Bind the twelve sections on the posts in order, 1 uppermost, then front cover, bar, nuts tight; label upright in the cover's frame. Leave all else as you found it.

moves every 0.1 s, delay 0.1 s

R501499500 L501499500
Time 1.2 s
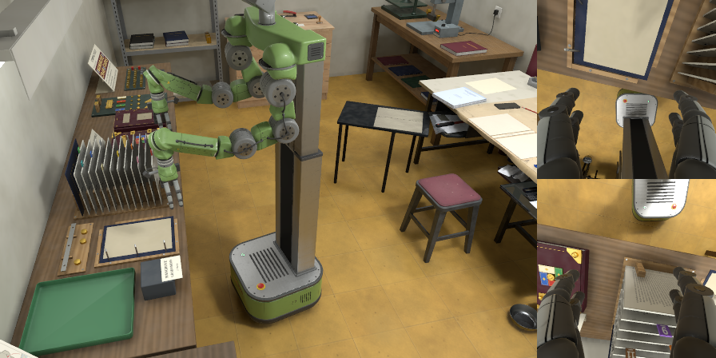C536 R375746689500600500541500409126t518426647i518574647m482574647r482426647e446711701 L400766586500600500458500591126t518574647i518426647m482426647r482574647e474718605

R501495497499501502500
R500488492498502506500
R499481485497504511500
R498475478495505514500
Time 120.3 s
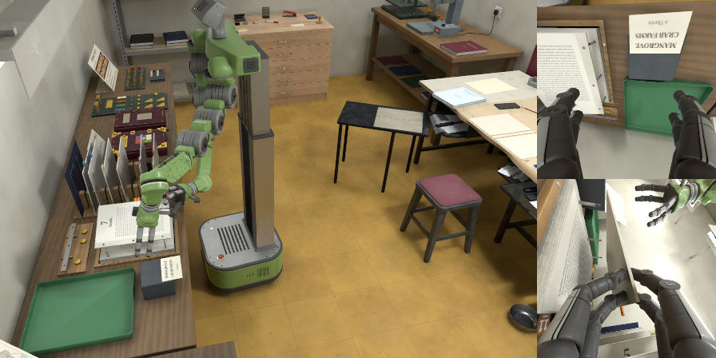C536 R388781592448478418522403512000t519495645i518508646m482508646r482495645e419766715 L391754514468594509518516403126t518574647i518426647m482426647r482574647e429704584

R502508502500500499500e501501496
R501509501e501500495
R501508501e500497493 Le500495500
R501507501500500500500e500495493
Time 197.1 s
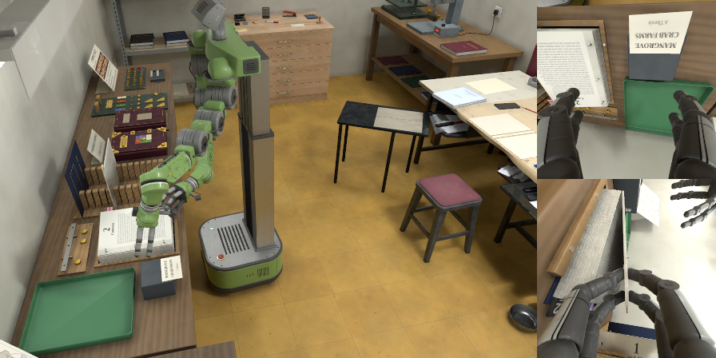C536 R389787591444514418502402481000t519493646i518506645m482506645r482493646e420768719 L391754514468594509518516403126t518574647i518426647m482426647r482574647e429703584

R501504502509502492500
R501504502507502493500
hold
R500500501502501498500t500527484i500461469m500462470r500540470
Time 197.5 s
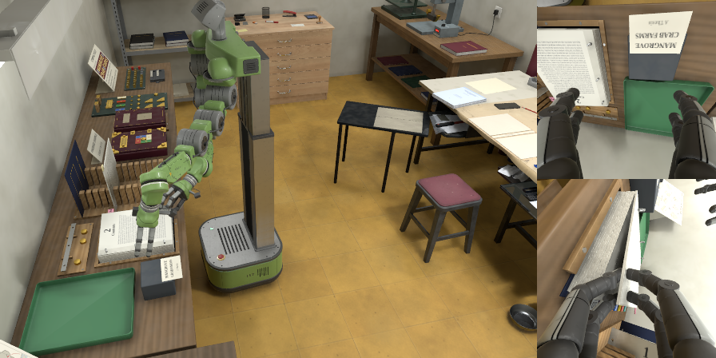C536 R389789591445532423490406468000t519492646i518505645m482505644r482492646e420766717 L391754514468594509518516403126t518574647i518426647m482426647r482574647e429703584

hold
hold
R505498507t500521488i500469479m500470479r500532479
R509494514500499500500t500507497i500488495m500489495r500512495
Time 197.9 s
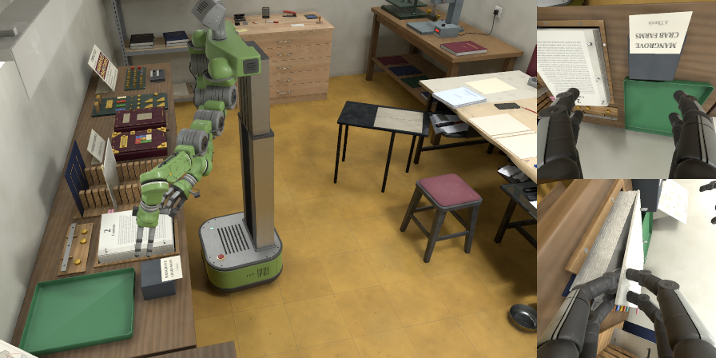C536 R389790591445534424488406467000t519492646i518505645m482505644r482492646e420765717 L391754514468594509518516403126t518574647i518426647m482426647r482574647e429703584

R514487523500497501500t500499500i500501500m500499500r500499500
R520477534500494503500m500500499
R518458537498488505500t500499499i500501499m500501499r500499499
R511443531497482506500t500498499i500504500m500504500r500497499
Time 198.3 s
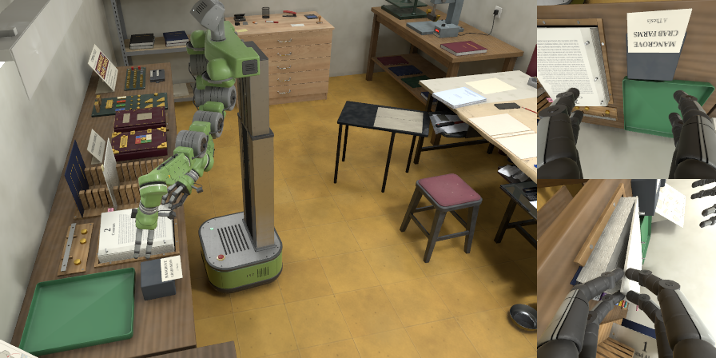C536 R393785598448534421491406466000t519490647i518506645m482506645r482490647e421769726 L391755513468594510518516403126t518574647i518426647m482426647r482574647e429703584

R506437526497479507500t500496500i500506501m500506501r500496500
R504436524497479507500i500506501m500506501
R503435525496479508500i500504501m500504501r500498500
R502433527496478508500i500503501m500503501
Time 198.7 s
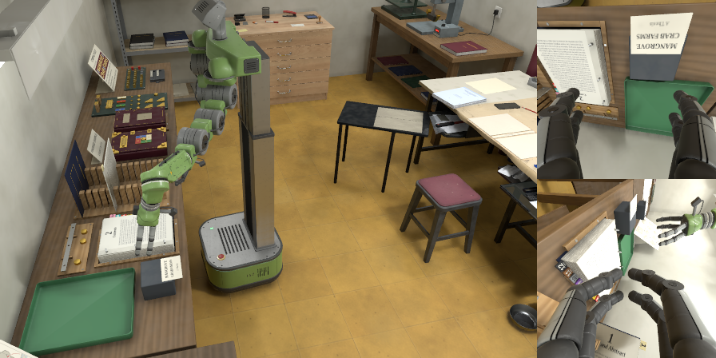C536 R398758611472526408510405470009t519487646i518512646m482512645r482487647e417769742 L391754515468594509518516403126t518574647i518426647m482426647r482574647e429703584

R498433530497479510500
R492434532498480512500
R482438532499482515500
R471443532500485518500
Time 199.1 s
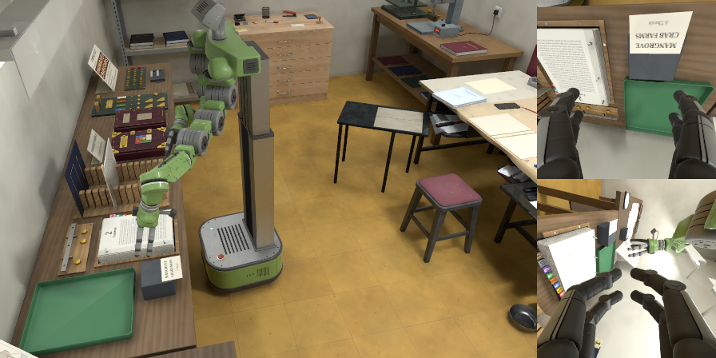C536 R397734621494521403529407478011t519486646i518513646m482513646r482486646e415766744 L391754515468594509518516403126t518574647i518426647m482426647r482574647e429703584

R461450532500488520500
R454456532501491521500
R447464531501495522500
R443470530501498523500
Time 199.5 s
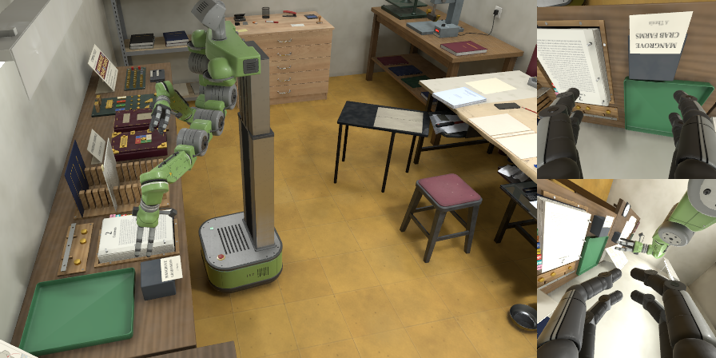C536 R383714634506522403556418485011t519486646i518514646m482514646r482486646e406758738 L391754514468594509518516403126t518574647i518426647m482426647r482574647e429703584

R440476529501500523500
R439479528502501523500
R439480528502501523500
R440480527501501523500
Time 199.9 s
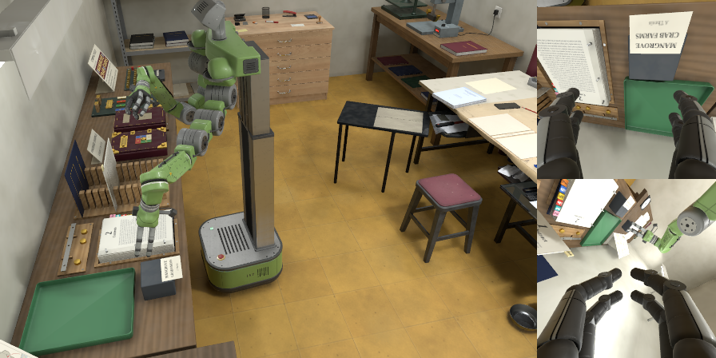C536 R358703646500525403580442485011t519486646i518514646m482514646r482486646e391751736 L391754515468594509518516403126t518574647i518426647m482426647r482574647e429703584

R439481528501501523500
R439484529502500523500
R441495532505498523500
R445509535508494522500
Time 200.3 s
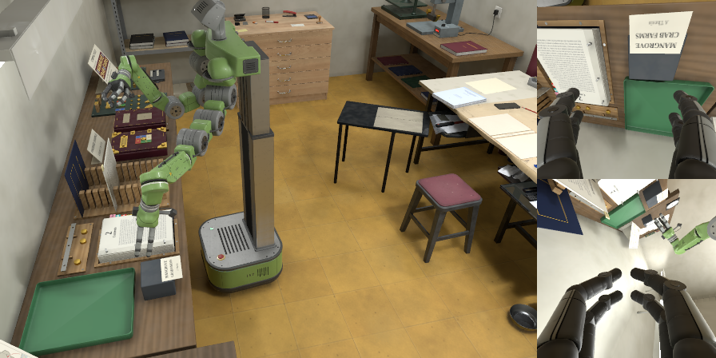C536 R329696659491527404596475484011t519486646i518514646m482514646r482486646e373741739 L391754514468594509518516403126t518574647i518426647m482426647r482574647e429703584

R457528536513490517500
R470543535517487512500
R483555532519486508500
R492560528520486504500
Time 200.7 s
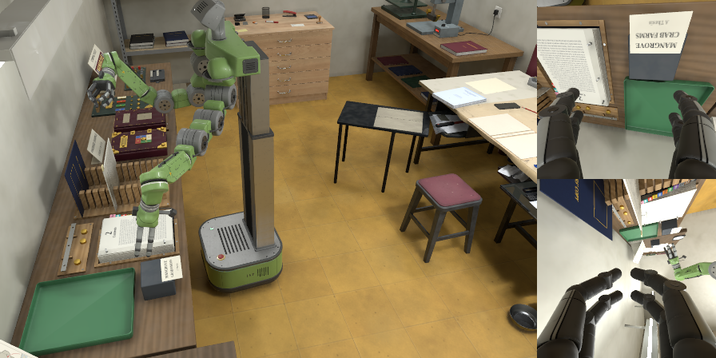C536 R314707672497541409600498495011t519486646i518514646m482514646r482486646e366738744 L391754515468594509518516403126t518574647i518426647m482426647r482574647e430703584

R497563525520486502500
R498562521519487502500
R499560515514490502500
R500554508509494501500
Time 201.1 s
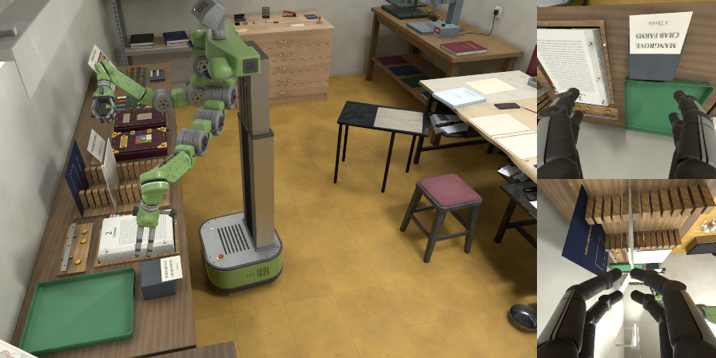C536 R311733682511564424599501515011t519486646i518514646m482514646r482486646e365738746 L391754514468594509518516403126t518574647i518426647m482426647r482574647e430703584

R501543504505497500500
R502530501
R501516501
R501505501
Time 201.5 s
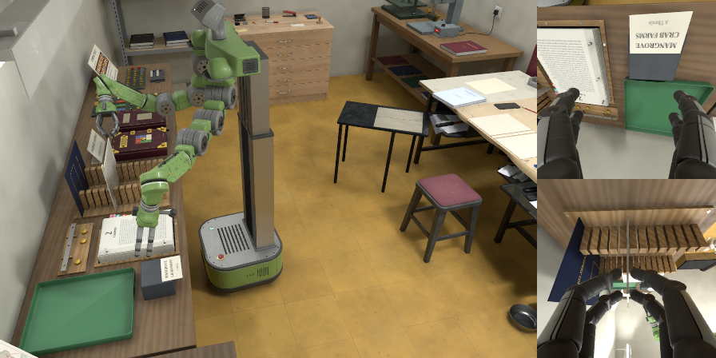C536 R312752684516570431598500522011t519486646i518514646m482514646r482486646e367745746 L391754514468594509518516403126t518574647i518426647m482426647r482574647e430703584

hold
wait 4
R501500502
hold
hold
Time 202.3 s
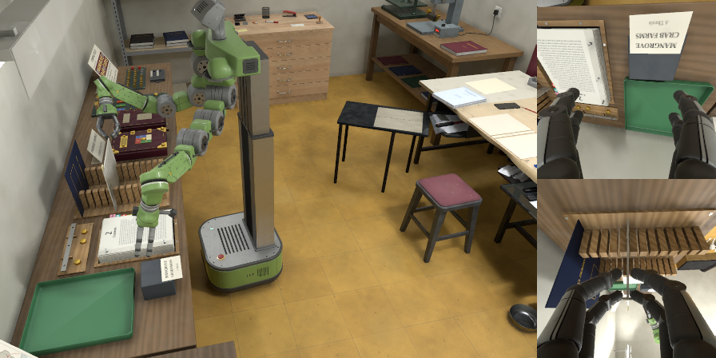C536 R312754684515571431598500521011t519486646i518514646m482514646r482486646e368746746 L391754514468594509518516403126t518574647i518426647m482426647r482574647e430703584

R501499501
hold
R502500495
R505501485
R507502476
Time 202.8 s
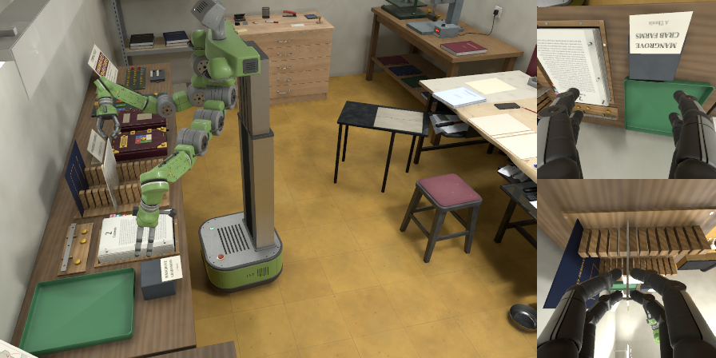C536 R312754681515571431598500521011t519486646i518514646m482514646r482486646e368746744 L391754515468594509518516403126t518574647i518426647m482426647r482574647e430703584

R508503472
R508502473500500501500
R507502478
R505501485
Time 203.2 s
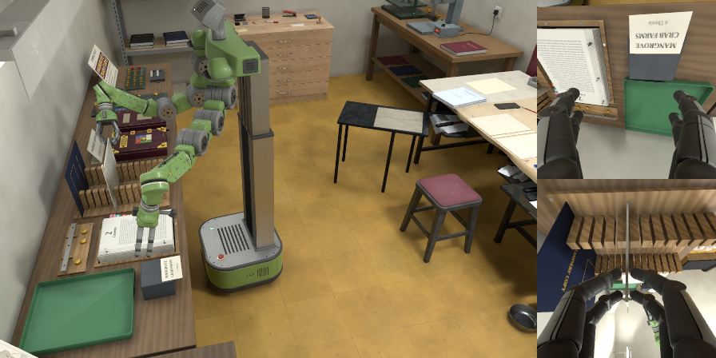C536 R315756669515571431598500522011t519486646i518514646m482514646r482486646e369747739 L391754514468594509518516403126t518574647i518426647m482426647r482574647e430703584

hold
hold
hold
hold
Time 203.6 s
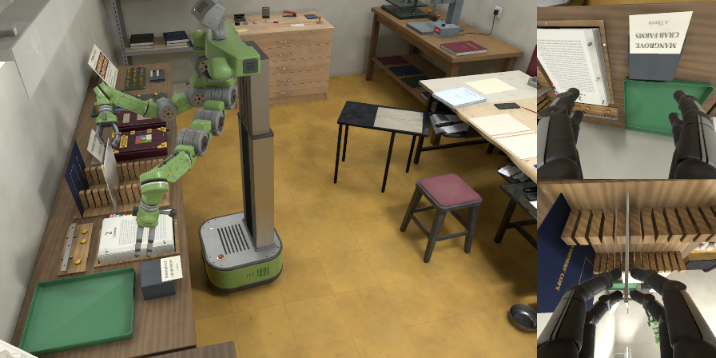C536 R315756668515571431598500521011t519486646i518514646m482514646r482486646e369748738 L391754514468594509518516403126t518574647i518426647m482426647r482574647e430703584

Rt500505500i500495500m500496500r500505500
hold
Rt500505500i500495500r500505500
Rt500505500i500495500m500496500r500505500
Rt500505500i500500499m500496500r500505500
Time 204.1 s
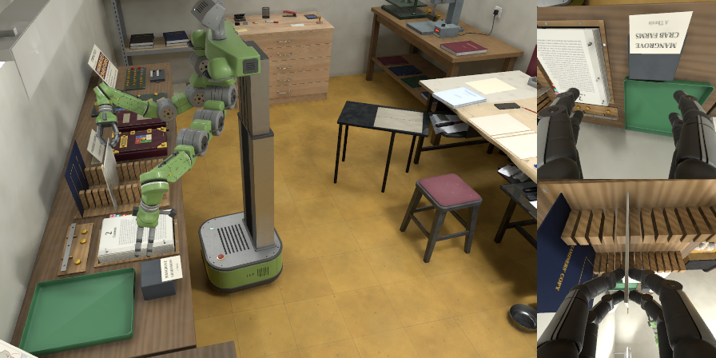C536 R315756668515571431598500521002t519491647i518510647m482510646r482491647e369748738 L391754514468594509518516403126t518574647i518426647m482426647r482574647e430703584

Rt500499500r500500499
Rt500506497i500488495m500491496r500510495
Rt500518490i500471485m500475485r500526485
Rt500529481i500460473m500463473r500539472
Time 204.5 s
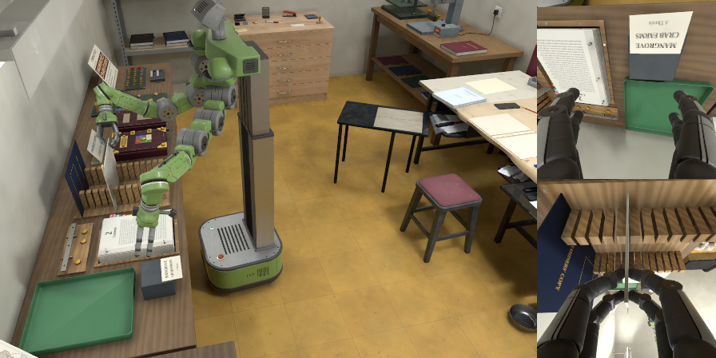C536 R315756668515571431598500521000t519493647i518508646m482508646r482492646e369748738 L391754514468594509518516403126t518574647i518426647m482426647r482574647e430703584

Rt500530479i500459469m500461470r500541468
Rt500529480i500459470r500540469
R502499501r500539470
R502493500498500499500
R503482497494500498500
R503470494489500498500
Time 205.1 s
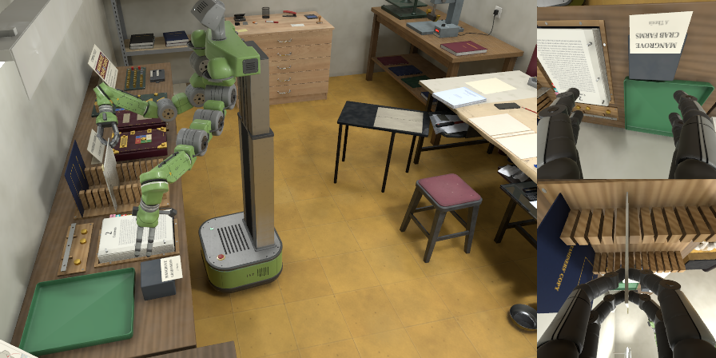C536 R316755667515570431598500521000t519495646i518508646m482507645r482494646e369748738 L391754514468594509518516403126t518574647i518426647m482426647r482574647e430703584

R503460492484500497500
R503454490481500496500
R504451489480500496500
R504450489480500496500
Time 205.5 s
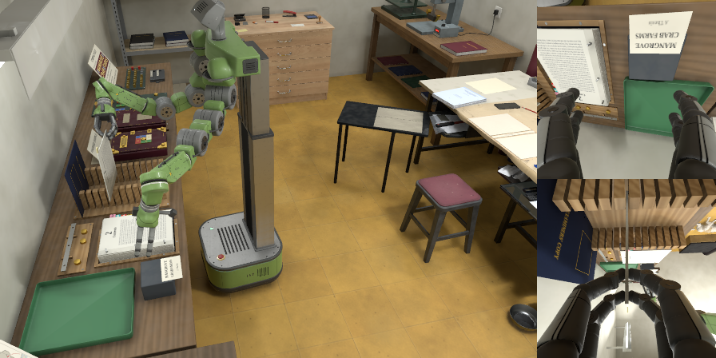C536 R317738662518552417598500521000t519495645i518508646m482507645r482494646e367745739 L391754514468594509518516403126t518574647i518426647m482426647r482574647e430703584

R504449488479500495500
R504450488479500495500
R504450488479500495500
R504450488479500496500
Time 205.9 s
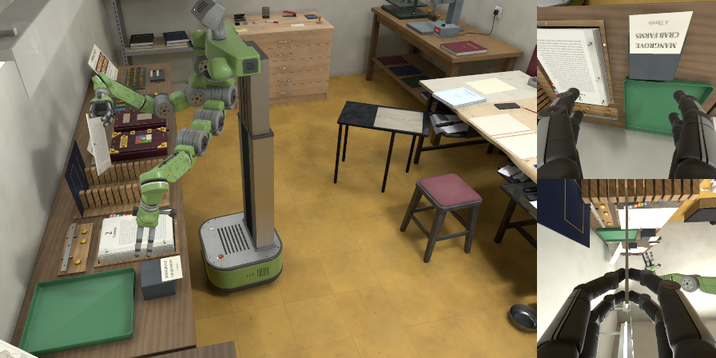C536 R318719657520530407598500521000t519495645i518508646m482507645r482494646e365744739 L391754514468594509518516403126t518574647i518426647m482426647r482574647e430703584

R505450488480500496500
R505450488480500495500
R505450487479500495500
R507453486480501494500
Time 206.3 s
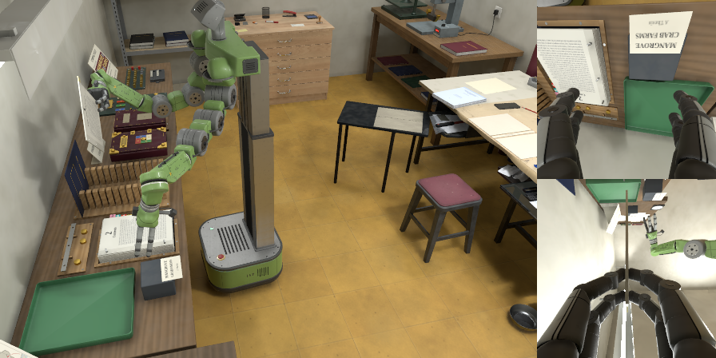C536 R320697651522502402598500522000t519495645i518508646m482507645r482494646e363742737 L391754514468594509518516403126t518574647i518426647m482426647r482574647e430703584

R511455483481502492500
R518465480484504488500
R526478478489505485500
R532490477494506483500
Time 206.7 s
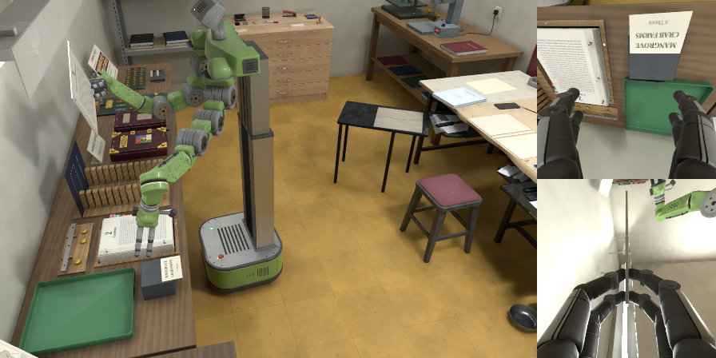C536 R323679643518476405598494520000t519495645i518508646m482507645r482494646e366742732 L391754514468594509518516403126t518574647i518426647m482426647r482574647e430703584

R534500478498506482500
R535507479501506481500
R535510480502506481500
R535510479502506481500
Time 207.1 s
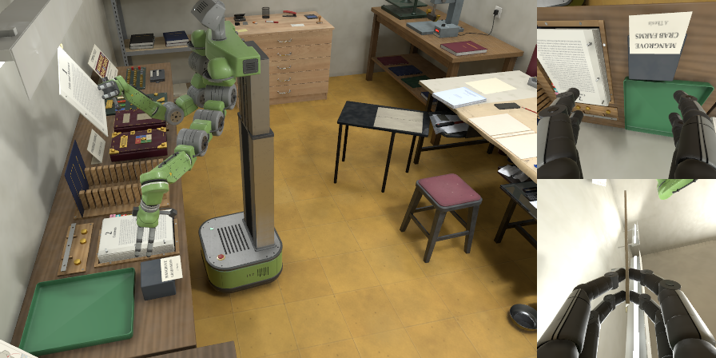C536 R338679632500471404594466510000t519495645i518508646m482507645r482494646e383750729 L391754514468594509518516403126t518574647i518426647m482426647r482574647e430703584

R534510479503505481500
R534510479503505482500
R534510479503506482500
R534510479502506482500t500527482m500460469r500539471
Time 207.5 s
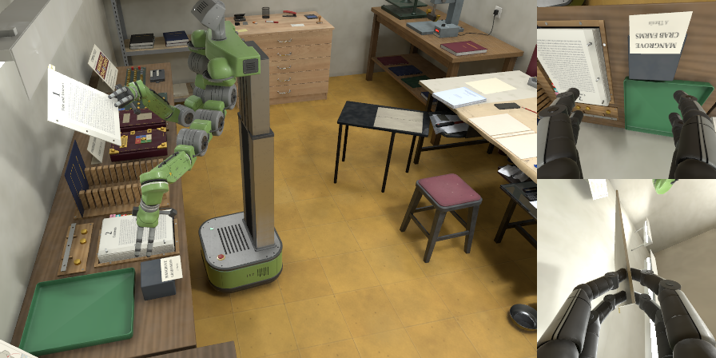C536 R350683623487477404583445502000t519495645i518508646m482507646r482494645e393751728 L391754514468594509518516403126t518574647i518426647m482426647r482574647e429703584

R534509479502505482500
R534512479502505482500
R534515479502506482500e520497491
R534521479501506482500t499526483i500457468m500459468e519500490
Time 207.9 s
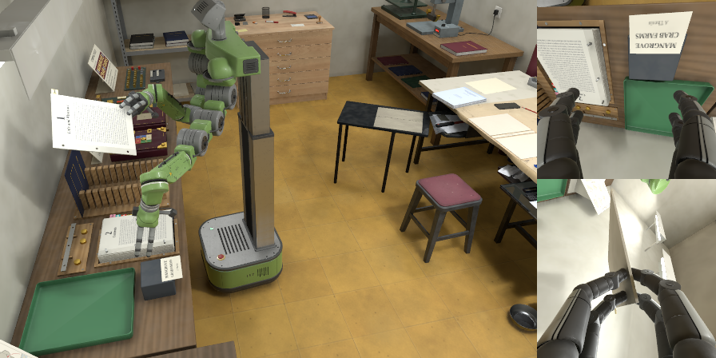C536 R365689612473487405563423493000t519496645i518509646m482508646r482494645e405748725 L391754514468594509518516403126t518574647i518426647m482426647r482574647e429703584

R534526478501506482500e519502490
R532534479500506482500e518506491 Le500498499
R529539480498506484500
R525545483496505487500
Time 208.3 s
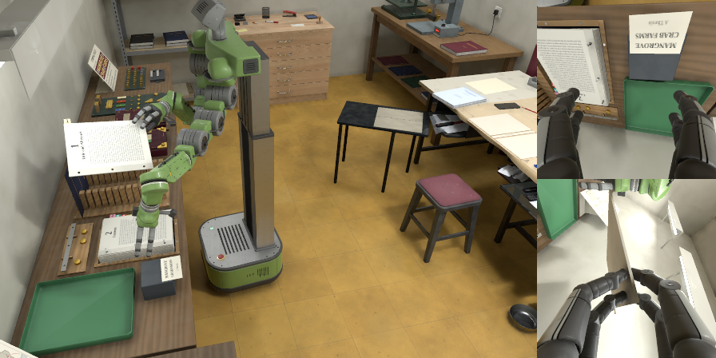C536 R377700604464496407542410487000t518496645i518509646m482508646r482494645e411749722 L391754514468594509518516403126t518574647i518426647m482426647r482574647e429703584

R521548486495504489500
R517553489494504492500
R513553491494503494500
R509554493493503496500t500526483m500458466r500538472
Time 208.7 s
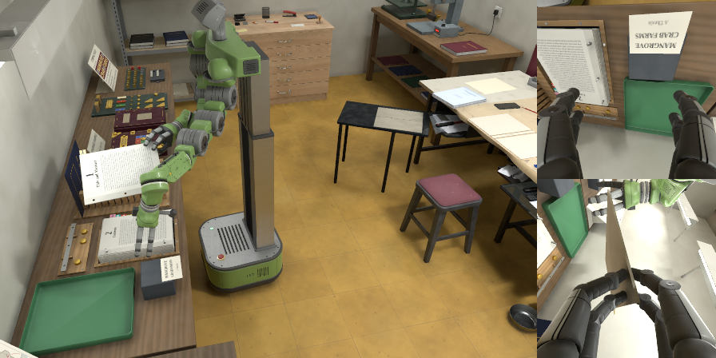C536 R386720597457498410526404490000t518496645i518509646m482508646r482495645e416756722 L391754514468594509518516403126t518574647i518426647m482426647r482574647e429703584

R506556495493503498500
R504556496492503499500
R502555498492503500500
R501556499492503501500
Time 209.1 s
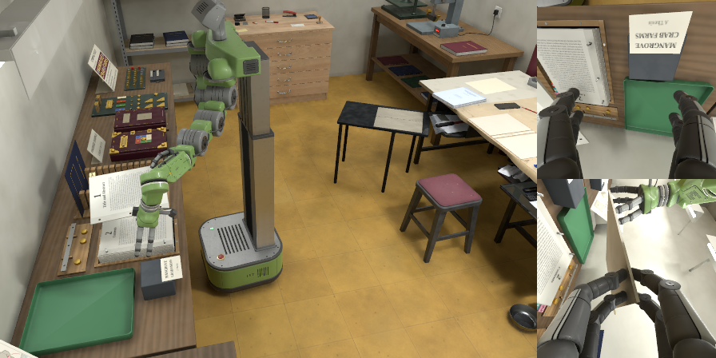C536 R388744593453492412521402498000t518496645i518509646m482508646r482494645e418765724 L391754514468594509518516403126t518574647i518426647m482426647r482574647e429703584

R500555499492503501500
R501553498492502501500
R501548499493502501500e502495483
R502539500494502500500
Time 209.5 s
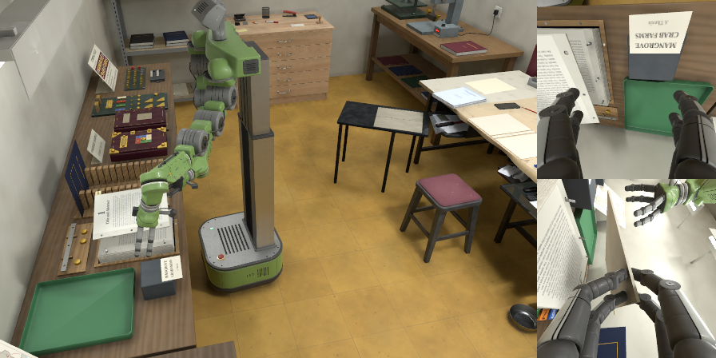C536 R388767592449483415521402507000t518496645i518509646m482508646r482494645e419771722 L391754514468594509518516403126t518574647i518426647m482426647r482574647e429703584

R502528500495501500500
R502517501
Rt500525484i500457467m500458465r500538473
R500500502
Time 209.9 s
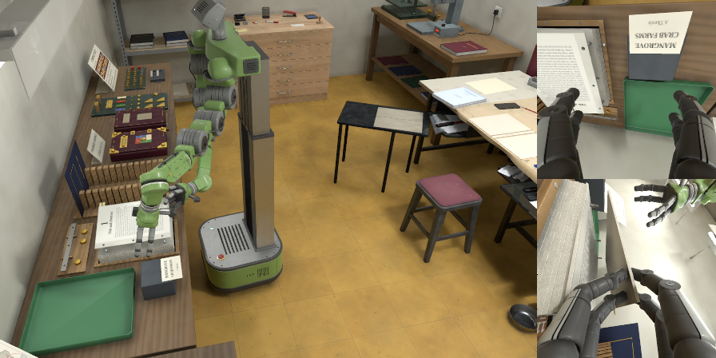C536 R389781591448478417521403512000t518496645i518509647m482508646r482494645e419768716 L391754514468594509518516403126t518574647i518426647m482426647r482574647e429703584

hold
hold
hold
R501503502499500502500
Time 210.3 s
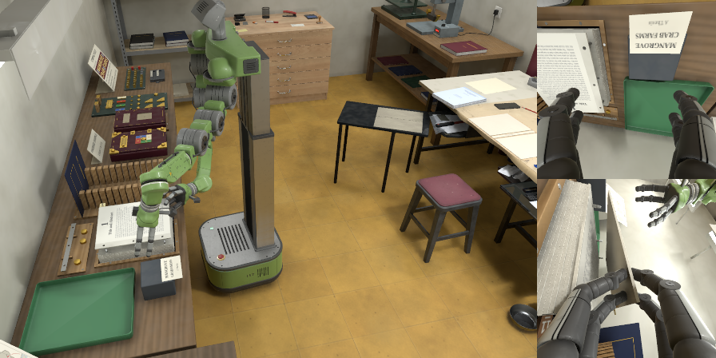C536 R389781591448479417521403512000t519496645i518509646m482508646r482494645e419767716 L391754514468594509518516403126t518574647i518426647m482426647r482574647e429703584

R502508502500500502500
R502512502501499502500
R501515503
R500508501501500500500
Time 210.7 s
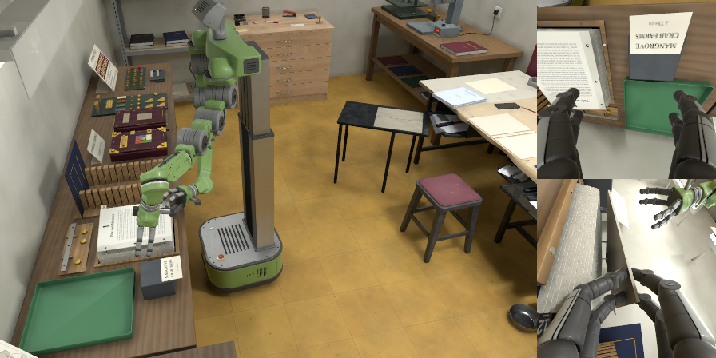C536 R389785592449479417522403511000t519496645i518509647m482508646r482494645e420767715 L391754515468594509518516403126t518574647i518426647m482426647r482574647e429703584

R499508501503501499500
R499506501506502497500t500524485r500537474
R499504502509502496500
R499501502512502494500
